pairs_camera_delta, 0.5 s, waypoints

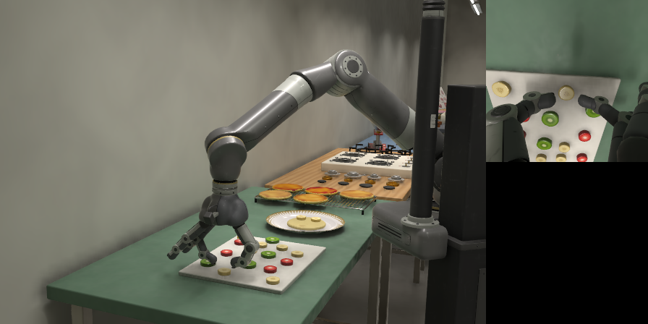R -46 244 1358, -2 98 18, -91 -9 39, 37, tips 0 -31 158, 30 124 157, 0 29 161, -30 123 159. Base. Camera 510, 1 -99 -17

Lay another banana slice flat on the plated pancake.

position x=+0 y=+17 z=+4 rotation rx=+0.0 ry=-0.2 rz=-0.1 grip=+1 thumb thumb_x=+0 thumb_y=+0 thumb_z=+0 index index_x=+0 index_y=+0 index_z=+1 middle middle_x=+0 middle_y=+0 middle_z=+0 ring ring_x=+0 ring_y=+3 ring_z=-3 | base forward=+0 left=+0 turn_left=+0.0
